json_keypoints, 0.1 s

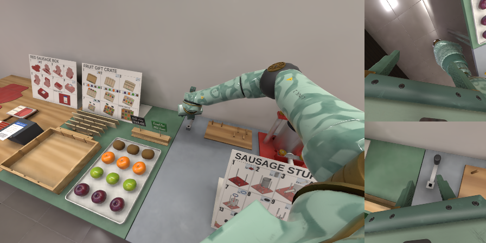R 614 -360 114, 52 -23 -82, -39 -92 1, 50. L 301 442 343, 1 0 -100, 0 -100 0, 110. Base. Camera 116 -41 627, 63 -36 -69, -49 -87 0
{"right": {"points": [551.3, -331.9, 212.8, 627.8, -327.6, 114.0, 600.4, -392.2, 114.8]}, "left": {"points": [299.9, 442.8, 462.6, 300.5, 377.3, 342.8, 300.6, 507.3, 342.3]}, "base": [0.0, 0.0, 0.000]}

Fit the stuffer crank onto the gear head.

{"right": {"points": [547.6, -308.3, 175.0, 633.4, -333.0, 87.5, 589.6, -387.8, 88.2]}, "left": {"points": [300.2, 443.1, 462.3, 300.8, 377.7, 342.6, 300.9, 507.7, 342.1]}}
